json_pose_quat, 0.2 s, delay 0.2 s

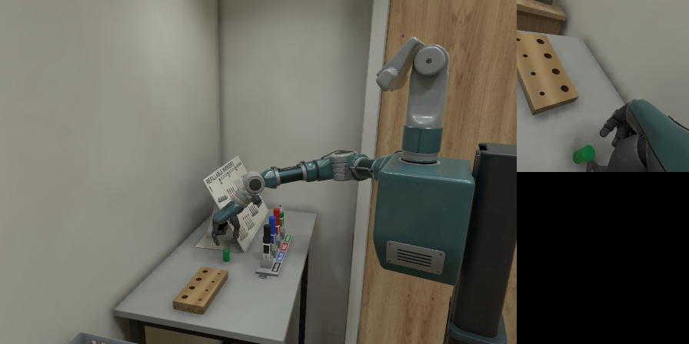R 630 -125 73, -1 0 -100, 71 70 -1, 23, tips 15 20 124, 15 73 125, 7 44 74, -10 40 66, -22 39 59. Base. Camera 1 799 617, 46 -85 -26, -88 -48 1
{"arm": {"position": [0.630, -0.125, 0.073], "rotation": [0.005, -0.385, -0.923, 0.002], "gripper": 0.023, "thumb": [0.015, 0.020, 0.124], "index": [0.015, 0.073, 0.125], "middle": [0.007, 0.044, 0.074], "ring": [-0.010, 0.040, 0.066], "little": [-0.022, 0.039, 0.059]}, "base": [0.000, 0.000, 0.000]}

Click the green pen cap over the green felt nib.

{"arm": {"position": [0.631, -0.126, 0.068], "rotation": [0.003, -0.386, -0.923, 0.001], "gripper": 0.024, "ring": [-0.010, 0.040, 0.065], "little": [-0.021, 0.039, 0.059]}}
